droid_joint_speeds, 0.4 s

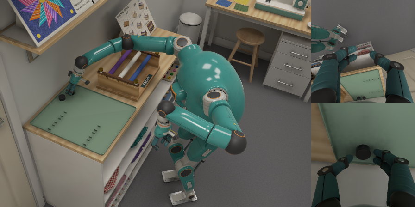R joints 93 51 -70 58 -109 73 147, 705 -306 37, 30 -16 -94, 46 89 0, 48, tips 0 -33 145, 12 32 147, -12 32 147. L joints 100 106 -61 126 -66 94 76, 355 341 216, 0 0 -100, 87 50 0, 30, tips 0 24 145, 12 -23 147, -12 -23 147. Torso joints 433. Base. Camera 727 1216 1403, -25 -67 -70, -96 27 8

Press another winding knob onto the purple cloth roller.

[-0.05, -0.01, 0.00, -0.01, -0.02, -0.06, 0.01, 0.62, 0.000, 0.000, 0.000, 0.000, 0.000, 0.000, 0.000, 0.000, 0.000, 0.00, 0.00, 0.00, 0.00, 0.00, 0.00, 0.00, 0.76, 0.000, 0.000, 0.000, 0.000, 0.000, 0.000, 0.000, 0.000, 0.000, 0.000, 0.000, 0.000, 0.000]
